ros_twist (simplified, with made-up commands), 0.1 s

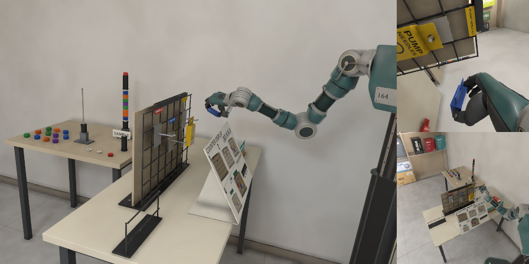R 326 -679 294, -37 -61 -70, 53 -76 38, 50, tips 15 13 124, 21 79 126, 4 79 126, -12 73 122, -27 74 109. Base. Camera 1203 485 623, -54 -79 -29, -84 54 7

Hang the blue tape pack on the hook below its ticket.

twist: {linear: {x: 0.064, y: 0.071, z: 0.061}, angular: {x: -0.04, y: -0.49, z: -0.17}}
gripper: {position: 0.036}
thumb: {thumb_x: 0.000, thumb_y: 0.000, thumb_z: 0.000}
index: {index_x: 0.000, index_y: 0.000, index_z: 0.000}
middle: {middle_x: 0.000, middle_y: 0.000, middle_z: 0.000}
ring: {ring_x: 0.000, ring_y: 0.000, ring_z: 0.000}
little: {little_x: 0.000, little_y: 0.000, little_z: 0.000}
cmd_vel: {linear: {x: 0.000, y: 0.000}, angular: {z: 0.00}}
